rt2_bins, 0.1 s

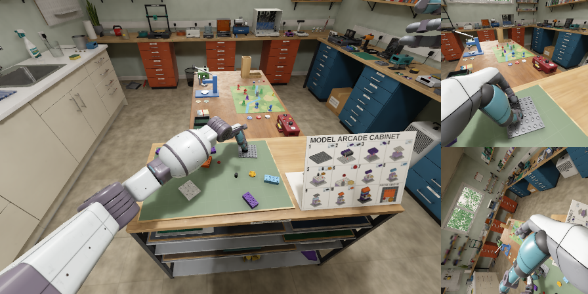R 518 -416 615, 72 69 -12, 61 -70 -38, 119, tips 21 -14 152, 30 130 154, 6 130 155. L 803 -179 54, -5 -49 -87, -99 11 0, 10, tips 22 -35 153, 24 -77 154, 9 -54 82. Camera 138 -5 670, 73 -5 -69, -7 -100 0

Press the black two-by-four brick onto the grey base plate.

0 128 128 128 128 128 128 0 128 128 128 128 128 128 128 128 128 129 128 134 128 126 128 242 128 129 128 128 127 128 128 127 127
